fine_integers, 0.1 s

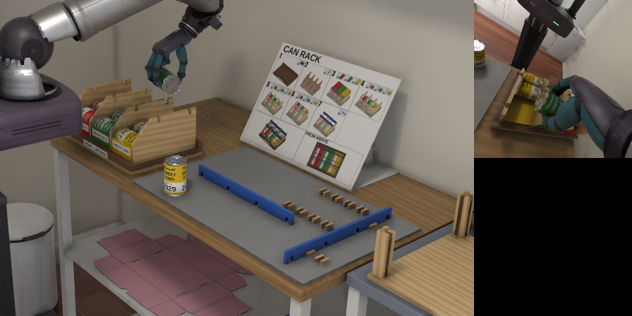R 519 143 1014, -9 -2 -100, -98 19 8, 48, tips 15 15 124, 24 78 126, 7 78 126, -10 43 56, -22 42 51. Base. Camera -618 -1530 1662, 59 71 -39, 78 -63 4
51870,14279,101403,19506,-23540,-575,4774,1535,1524,12422,2419,7802,12579,659,7795,12578,-1041,4286,5605,-2204,4212,5052,0,0,0

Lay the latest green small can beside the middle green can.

51347,19054,100904,21767,-21719,-936,3294,1805,4576,11632,2276,6290,12348,597,6314,12142,-1062,4308,5607,-2146,4166,5087,-9,14,1
